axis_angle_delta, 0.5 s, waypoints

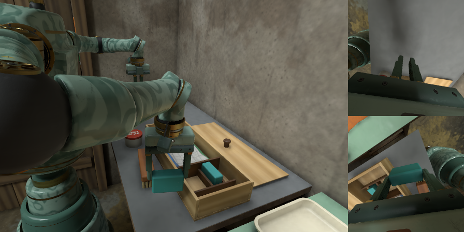R 364 -342 934, -1 0 -100, -98 18 1, 79. L 391 289 986, 1 0 -100, 100 8 1, 16. Base. Camera 242 -729 1263, 30 87 -39, 95 -31 3

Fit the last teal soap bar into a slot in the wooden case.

right position: 8.0 3.2 1.2; rotation: 0.00 0.00 -1.00 32.8; gripper: 7.4
left position: 0.0 0.0 0.0
